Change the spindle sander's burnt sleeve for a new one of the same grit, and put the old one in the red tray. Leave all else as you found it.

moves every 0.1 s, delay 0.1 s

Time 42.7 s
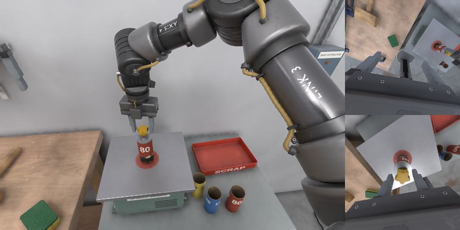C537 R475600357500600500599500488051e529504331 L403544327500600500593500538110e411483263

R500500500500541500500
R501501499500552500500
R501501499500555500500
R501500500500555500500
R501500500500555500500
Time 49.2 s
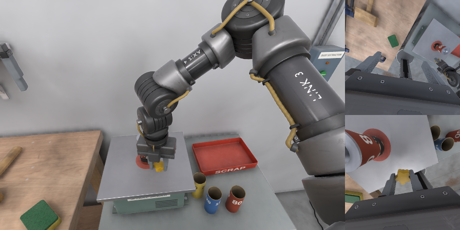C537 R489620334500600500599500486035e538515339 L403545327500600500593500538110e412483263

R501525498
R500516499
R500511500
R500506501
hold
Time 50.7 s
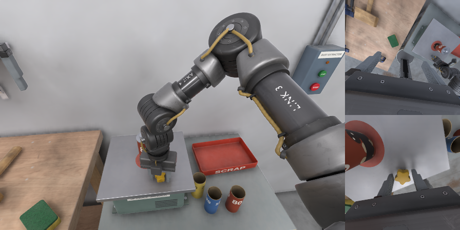C537 R490634333500600500599500486048e535524342 L403544327500600500593500538110e412483263

R499459502500502500500
R498451503500503500500
R497448505500504500500
R493449510500506500500e508466484
R489451517500508500500
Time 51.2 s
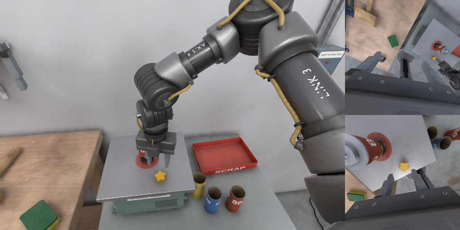C537 R489613335499600500598501481048e541511338 L403544327500600500593500538110e411483263

R484457526500511499500
R480468534500513499500
R477482539500515500500
R476497539500516500500
R481510532500515500500
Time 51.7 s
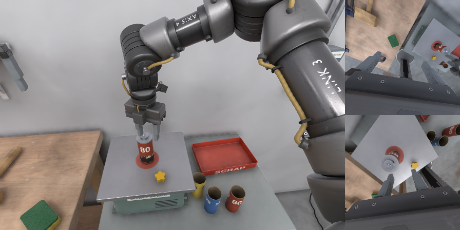C537 R481597348500600500593500464048e538503332 L403545327500600500593500538110e411483263

R488518520500510500500
R495521509501506500500
R499519502
R501514499
hold
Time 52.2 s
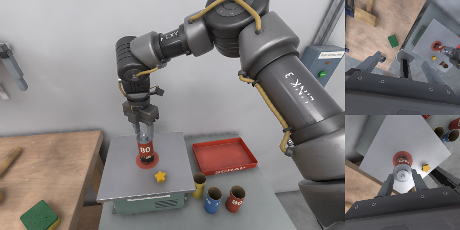C537 R476605357501600500586500449048e530511335 L403545327500600500593500538110e411483263

hold
hold
R499500500500500500460
R500500500500500500460
R500500500500500500460
R501500500500500500460
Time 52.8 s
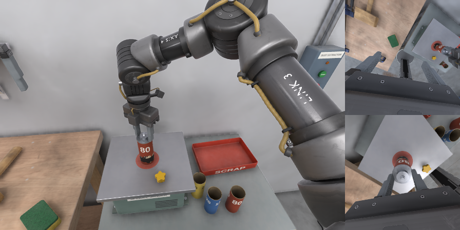C537 R475606357500600500586500449041e530512335 L403545327500600500593500538110e411483263

hold
hold
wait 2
R500491500
R500482500
R502477499
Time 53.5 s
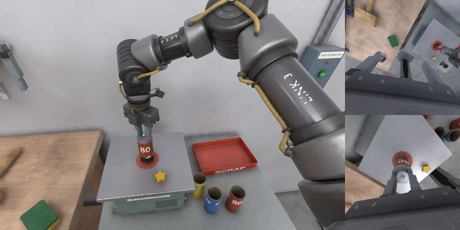C537 R476606357500600500586500449030e530511335 L403545327500600500593500538110e411483263

R506478498
R519481497
R533485497
R545497496
R550510496
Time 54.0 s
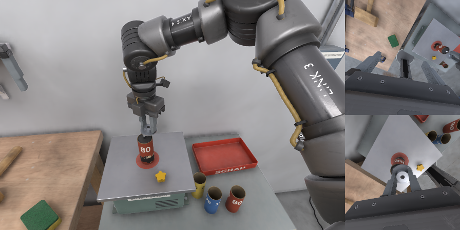C537 R482596356500600501586500449030e538504333 L403545327500600500593500538110e412483263

R545529496
R535543497e531528519
R522553497
R513556499
R506556499e503545519
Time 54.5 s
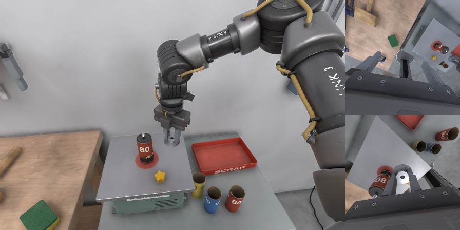C537 R501610355500600500586500449030e555512341 L403544327500600500593500538110e411483263

R503552499e501545517
R501540499
R501529500
R500519500
R500513499
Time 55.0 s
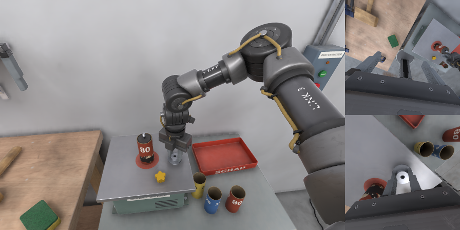C537 R503633354500600500586500449030e554530347 L403544327500600500593500538110e411483263

R499507499
hold
hold
hold
R500502500500500500514
hold
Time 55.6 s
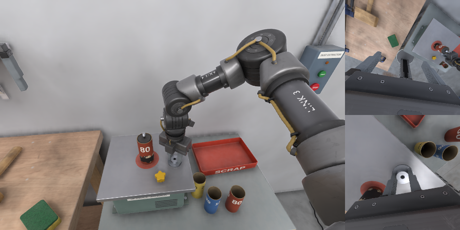C537 R503636354500600500586500449030e554532348 L403544327500600500593500538110e411483263

hold
hold
hold
hold
R500500500
R500490500
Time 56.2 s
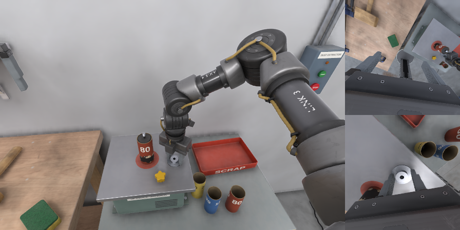C537 R503636355500600500586500449044e554532348 L403544327500600500593500538110e411483263

R500476500
R500458500
R500446499500500500526
R493440499500503500500
R486442501500506500500e494464485
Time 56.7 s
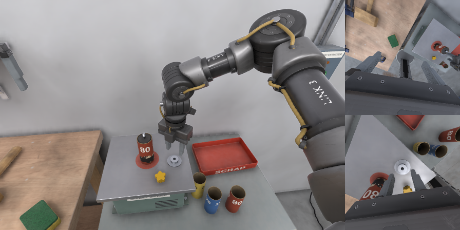C537 R503619354500600500586500449051e557523345 L403544327500600500593500538110e411483263

R473448503500509500500e480468484
R463456504499510500500
R454469504499512500500
R451483505500513500500
R457505504500512500500
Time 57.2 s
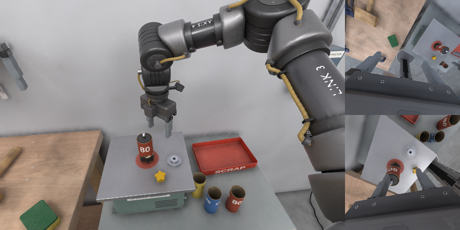C537 R487597356500600500576500435070e547509338 L403544327500600500593500538110e412483263

R468524503500510500500
R484540502500506500500
R494547502501503500496
R500543501
R500530500
